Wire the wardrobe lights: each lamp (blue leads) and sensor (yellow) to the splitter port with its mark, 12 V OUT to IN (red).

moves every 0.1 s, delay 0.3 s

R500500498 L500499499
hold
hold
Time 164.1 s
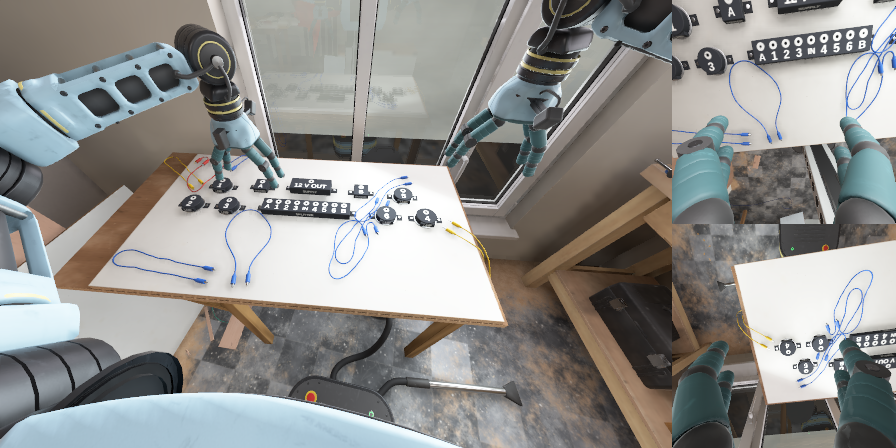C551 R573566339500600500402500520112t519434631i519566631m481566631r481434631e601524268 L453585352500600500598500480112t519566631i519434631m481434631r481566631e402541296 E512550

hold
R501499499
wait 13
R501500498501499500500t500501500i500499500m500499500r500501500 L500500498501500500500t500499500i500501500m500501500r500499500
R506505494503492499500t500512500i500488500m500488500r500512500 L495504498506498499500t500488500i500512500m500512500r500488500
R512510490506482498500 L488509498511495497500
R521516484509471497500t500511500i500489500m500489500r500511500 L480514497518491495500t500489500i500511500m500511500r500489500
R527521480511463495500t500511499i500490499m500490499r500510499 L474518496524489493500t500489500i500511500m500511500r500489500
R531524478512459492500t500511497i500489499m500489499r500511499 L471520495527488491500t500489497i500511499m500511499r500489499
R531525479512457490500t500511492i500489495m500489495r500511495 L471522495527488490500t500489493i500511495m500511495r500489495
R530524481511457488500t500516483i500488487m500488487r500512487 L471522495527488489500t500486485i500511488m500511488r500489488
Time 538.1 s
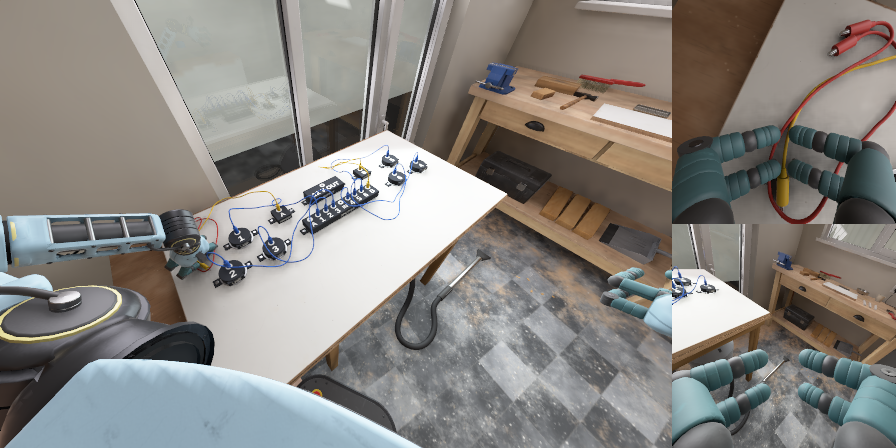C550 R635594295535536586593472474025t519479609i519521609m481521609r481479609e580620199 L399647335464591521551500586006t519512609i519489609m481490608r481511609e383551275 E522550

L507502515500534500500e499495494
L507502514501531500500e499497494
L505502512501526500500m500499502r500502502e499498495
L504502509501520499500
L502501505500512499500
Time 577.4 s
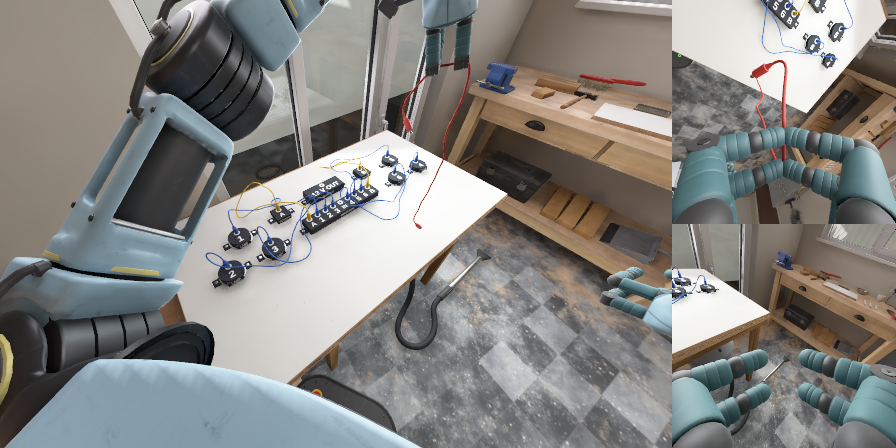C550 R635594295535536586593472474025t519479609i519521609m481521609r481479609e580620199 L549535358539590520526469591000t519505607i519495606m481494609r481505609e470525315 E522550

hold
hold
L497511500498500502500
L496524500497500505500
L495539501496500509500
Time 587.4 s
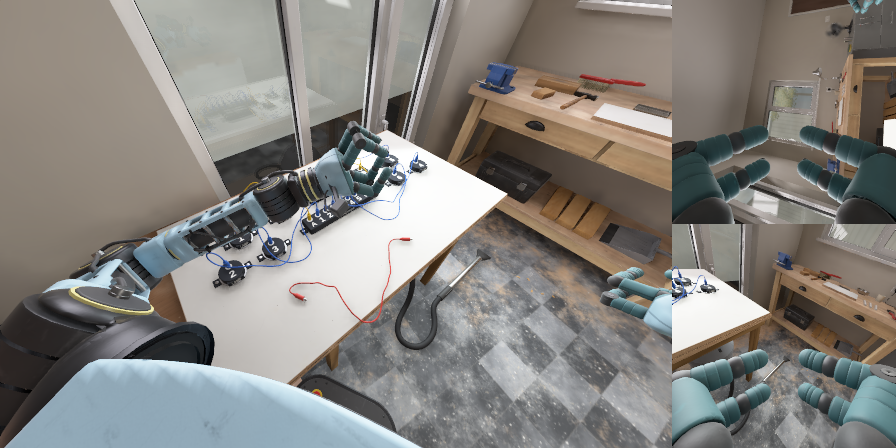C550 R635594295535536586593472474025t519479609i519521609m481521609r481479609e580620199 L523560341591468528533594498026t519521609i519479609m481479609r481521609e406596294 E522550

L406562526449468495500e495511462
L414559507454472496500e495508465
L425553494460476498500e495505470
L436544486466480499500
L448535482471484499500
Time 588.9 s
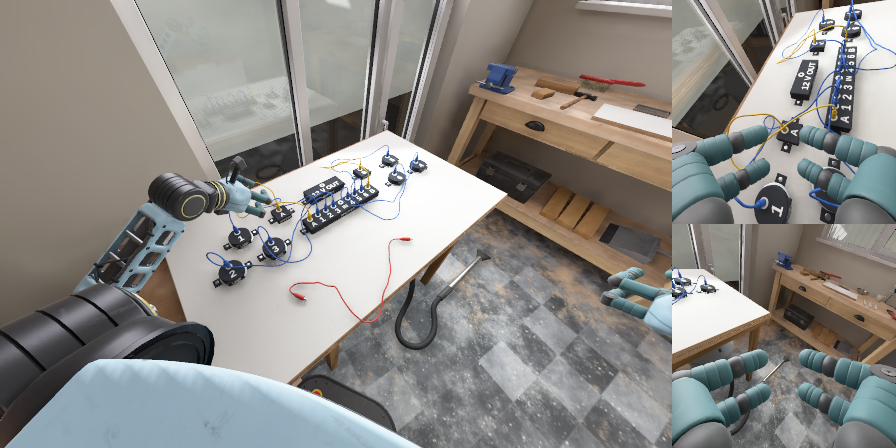C550 R635594295535536586593472474025t519479609i519521609m481521609r481479609e581620199 L450606362530562573582523447026t519521609i519479609m481479609r481521609e398602261 E522550

B503492536
B503490549
B504488560
B505486568
B506485574
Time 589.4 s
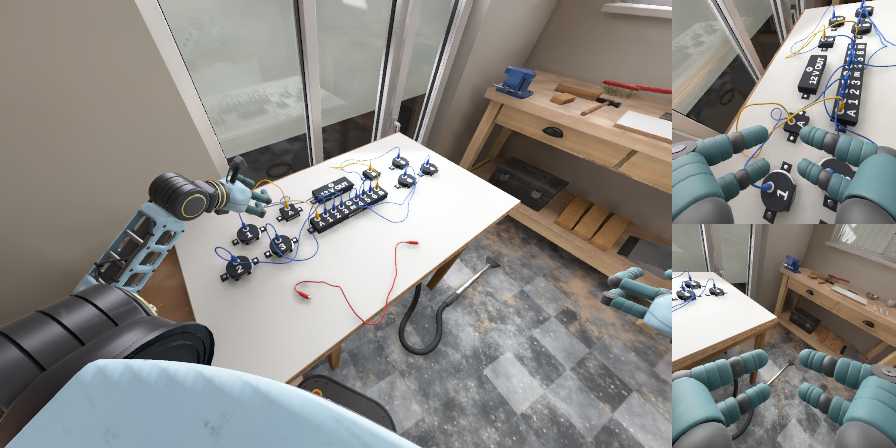C550 R635594296535536586593473474025t519479609i519521609m481521609r481479609e579621199 L450606362530562573582523447026t519521609i519479609m481479609r481521609e397602264 E522550

B506485576
B507485574
B508486568
B508487559
B507489549
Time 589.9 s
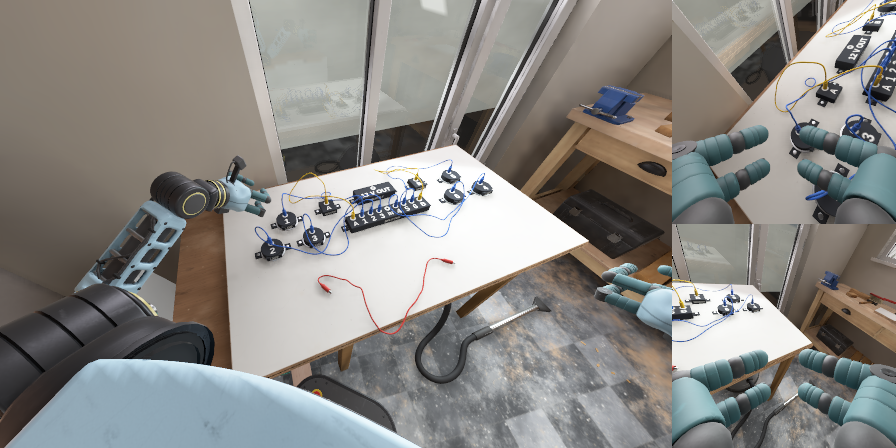C550 R634594298535536586593472474025t519479609i519521609m481521609r481479609e580621204 L449607365530562573582523447026t519521609i519479609m481479609r481521609e396602266 E522550

B505491537
B503494523
B501497510
B500498510
B499495521
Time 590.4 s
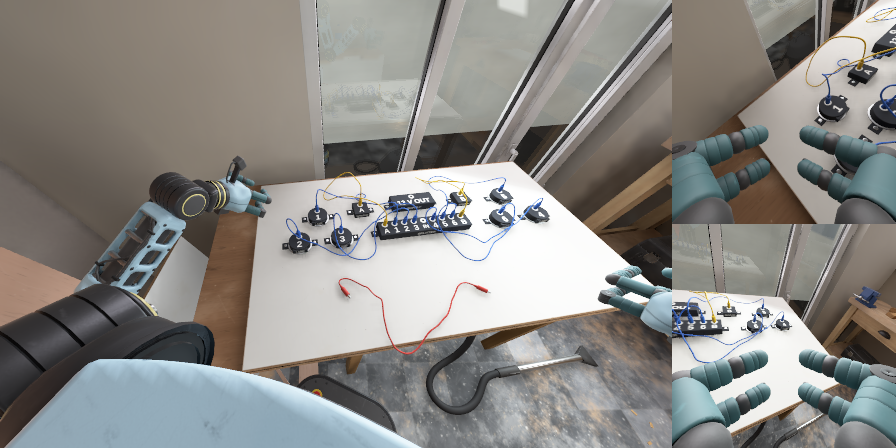C550 R635594296535536586593472474025t519479609i519521609m481521609r481479609e580620200 L450607363530562573582523447026t519521609i519479609m481479609r481521609e397602262 E522550

B498491536
B497488550
B497485561
B496483568
B496483573
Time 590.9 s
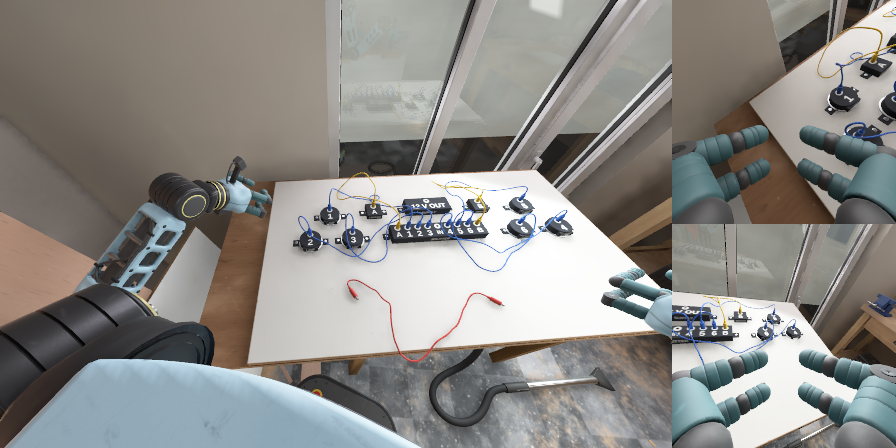C550 R636594295535537586592472474025t519479609i519521609m481521609r481479609e581620196 L450607361530562572582523447026t519521609i519479609m481479609r481521609e399601262 E522550

L500499499 B497483574
B498483572
B498484566
B498486557
B498489546
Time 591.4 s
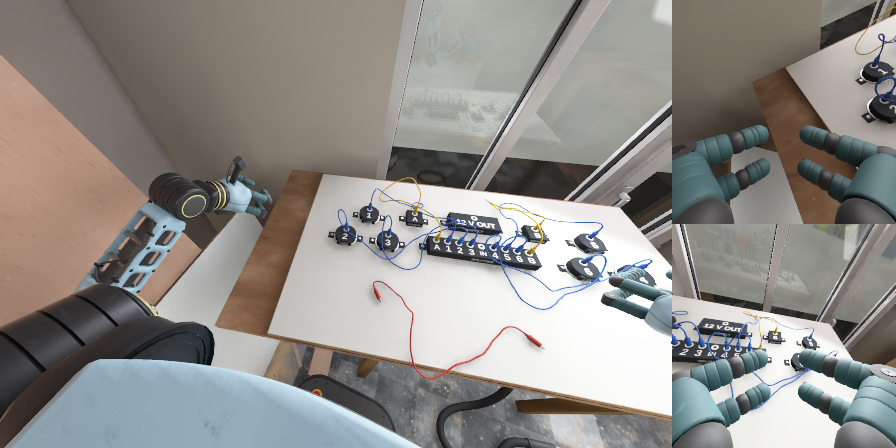C550 R636594295535536586592472474025t519479609i519521609m481521609r481479609e581620198 L450607362530562573582523447026t519521609i519479609m481479609r481521609e398601261 E522550

B498493533
B499496518
hold
hold
hold
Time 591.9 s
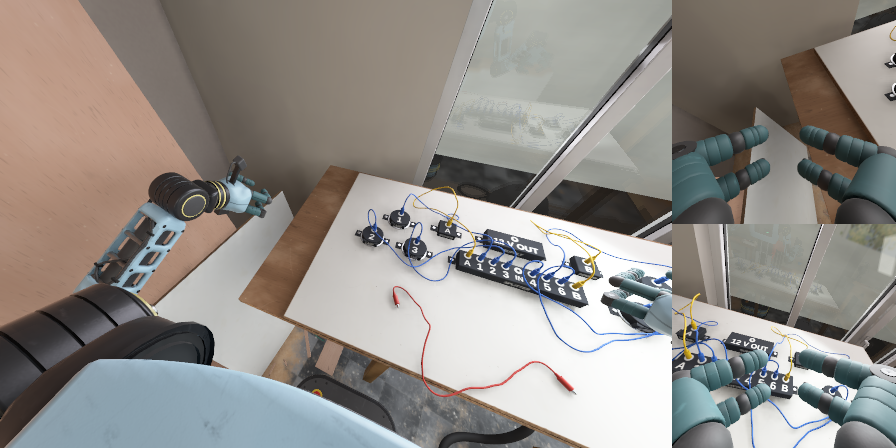C550 R636594295535536586593472474025t519479609i519521609m481521609r481479609e581620199 L450606362530562573582523447026t519521609i519479609m481479609r481521609e398601261 E522550

hold
hold
E493500
E472501
E441502
E407503
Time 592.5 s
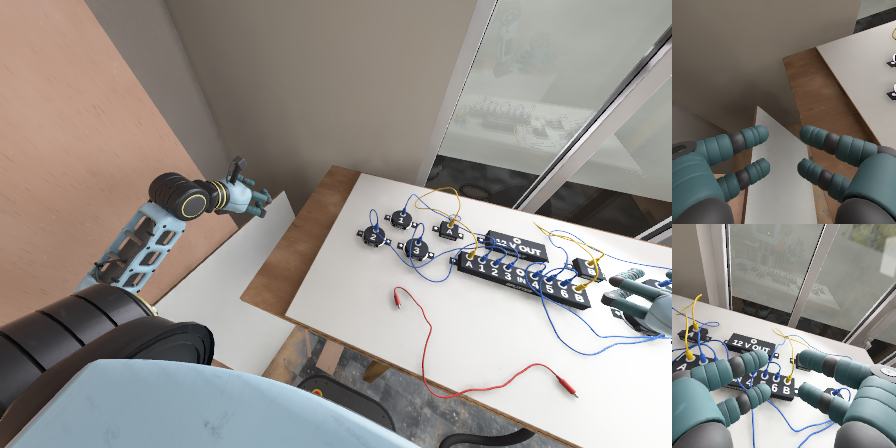C550 R635594296535536586593472474025t519479609i519521609m481521609r481479609e581620199 L450607361529562573582523448026t519521609i519479609m481479609r481521609e398601260 E522550

E379504
E361505
E356505
E364505
E385504
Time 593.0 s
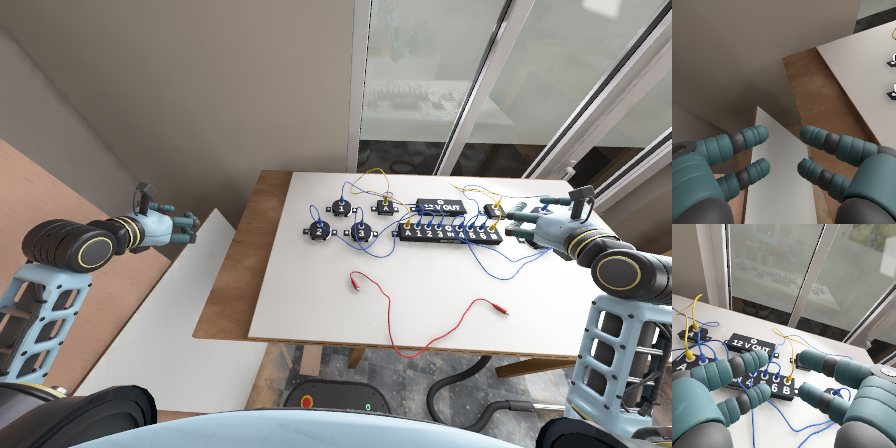C551 R590594350491537593594472520025t519479609i519521609m481521609r481479609e587620239 L395606322492562578597523492026t519521609i519479609m481479609r481521609e396601208 E495551

E416503
hold
hold
hold
hold
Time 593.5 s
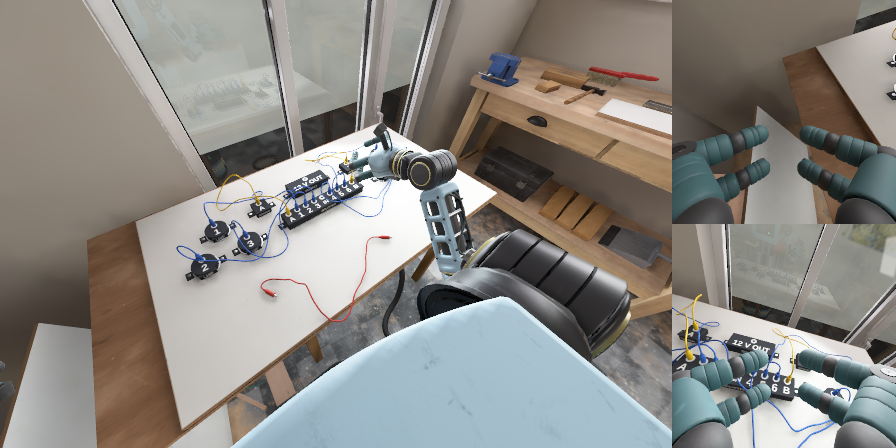C552 R511593378442536573568472568025t519479609i519521609m481521609r481479609e569619283 L362606248451562561586523546026t519521609i519479609m481479609r481521609e425601154 E462552

hold
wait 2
R503505501505497494500
R506512501511493487500
R510522497519489478500
R514528491522486472500
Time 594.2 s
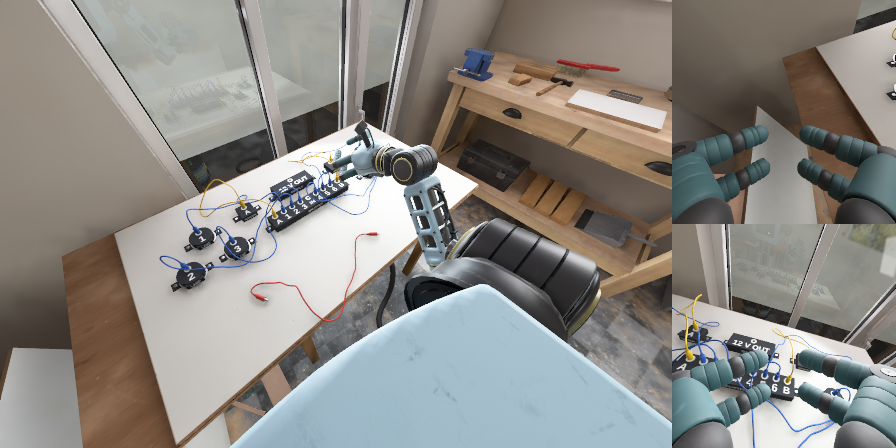C552 R507593378440537571566472570025t519479609i519521609m481521609r481479609e568619285 L362606245449562560585523548026t519521609i519479609m481479609r481521609e427601152 E460552

R515529487517486470500
R512525485506488472500t500505500i500495500m500495500r500505500
R507519487494492475500
R503514490484496479500t500503500i500498500m500497500r500503500
R502511492479499481500t500503498i500494497m500494497r500506497
